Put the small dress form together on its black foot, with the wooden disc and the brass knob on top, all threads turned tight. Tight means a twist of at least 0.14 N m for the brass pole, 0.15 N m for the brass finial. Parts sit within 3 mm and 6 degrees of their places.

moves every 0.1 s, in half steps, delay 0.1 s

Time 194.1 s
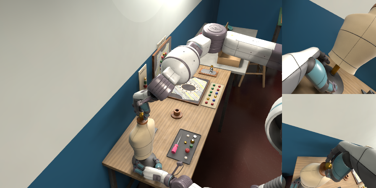C538 R496700467500600498448501586019t519537652i534578654m509574654e585634531 L499779458473537589596515523080t524491654i530392655m507389655e627760344

Rt511523493i498489497
hold
hold
R498498502500508500500
R498498502500514500500e492496488
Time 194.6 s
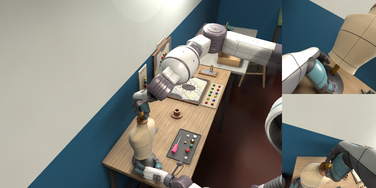C538 R496700467500600499449501586019t519537652i534578654m509574654e585634530 L499779458473537589596515523079t524490654i530392655m507389655e627760344

R496498499500524500500
R496498499500530500500
R496498499500534500500t511523493i497489496
R498498502500534498500
R498498502500528498500e487502473
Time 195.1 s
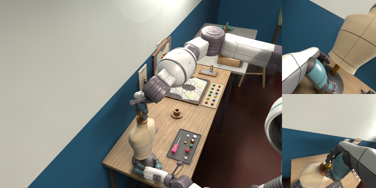C538 R496700467500600498470501595019t519536653i534578654m508574653e582636526 L499779458473537589596515523079t524490654i530392655m507389655e627761344

R498498500500520500500
R498498500500512500500t513524492m500491496
Ri498487496m500495498
R496498501
hold
Rt509518495i498490497m500496499
Rt503506499i499497499m500499500
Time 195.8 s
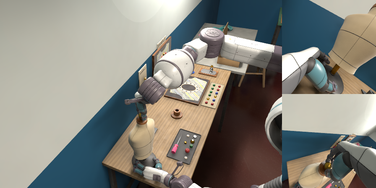C538 R497700467500600499481501598018t520537652i533579654m509571653e580636522 L499779458473537589596515523079t524490654i530392655m507388655e627760344

Rt500499500i500501500m500500499
Rm500501500
Rt501500500i500501500
Rt501500500i500501500m500501500
Rt501498500i500503500m500503500
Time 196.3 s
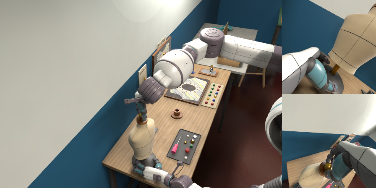C538 R496700468500600498482502598023t519534653i533580654m509573653e580636522 L499779458472537589596515524079t524490654i530392655m507388655e627761345

Rt502495499i500507500m500511500
Rt503494500i500506500m500515501
Rt502496500i500503500m500511501
Rt500500501m500504501
hold
